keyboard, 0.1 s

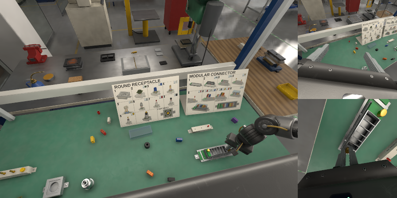R 458 762 234, 0 100 0, -81 0 59, 12. L -547 355 81, 26 49 83, 92 13 -36, 110. Base. Head -11 52. Camera 829, 0 79 62, 100 0 0

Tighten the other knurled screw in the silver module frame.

R> z15
